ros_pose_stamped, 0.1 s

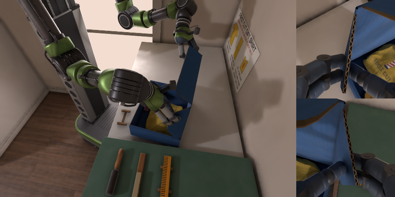R 685 -242 250, 63 17 -76, 49 -84 22, 0, tips 0 -7 143, 12 8 145, -12 8 145. L 628 86 250, 56 -24 -80, -36 -93 3, 0, tips 0 8 143, 12 -7 145, -12 -8 145. Base. Camera 773 -562 730, -33 56 -76, 87 49 -2
right_pose: {position: {x: 0.6849, y: -0.2421, z: 0.2502}, orientation: {x: 0.896, y: 0.279, z: 0.345, w: 0.015}}
right_gripper: {position: 0.0000}
right_thumb: {thumb_x: 0.0000, thumb_y: -0.0071, thumb_z: 0.1427}
right_index: {index_x: 0.0115, index_y: 0.0083, index_z: 0.1450}
right_middle: {middle_x: -0.0115, middle_y: 0.0084, middle_z: 0.1449}
left_pose: {position: {x: 0.6276, y: 0.0860, z: 0.2496}, orientation: {x: 0.932, y: -0.170, z: 0.312, w: 0.071}}
left_gripper: {position: 0.0000}
left_thumb: {thumb_x: 0.0000, thumb_y: 0.0078, thumb_z: 0.1430}
left_index: {index_x: 0.0115, index_y: -0.0072, index_z: 0.1445}
left_middle: {middle_x: -0.0115, middle_y: -0.0081, middle_z: 0.1454}
base: {forward: 0.0000, left: 0.0000, turn_left: 0.000}

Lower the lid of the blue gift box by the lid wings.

right_pose: {position: {x: 0.6812, y: -0.2382, z: 0.2501}, orientation: {x: 0.911, y: 0.242, z: 0.334, w: 0.002}}
right_thumb: {thumb_x: 0.0000, thumb_y: 0.0001, thumb_z: 0.1393}
right_index: {index_x: 0.0115, index_y: 0.0009, index_z: 0.1417}
right_middle: {middle_x: -0.0115, middle_y: 0.0012, middle_z: 0.1416}
left_pose: {position: {x: 0.6248, y: 0.0805, z: 0.2498}, orientation: {x: 0.938, y: -0.126, z: 0.312, w: 0.080}}
left_thumb: {thumb_x: 0.0000, thumb_y: -0.0020, thumb_z: 0.1382}
left_index: {index_x: 0.0115, index_y: -0.0005, index_z: 0.1416}
left_middle: {middle_x: -0.0115, middle_y: 0.0008, middle_z: 0.1416}
base: {forward: 0.0000, left: -0.0001, turn_left: 0.000}
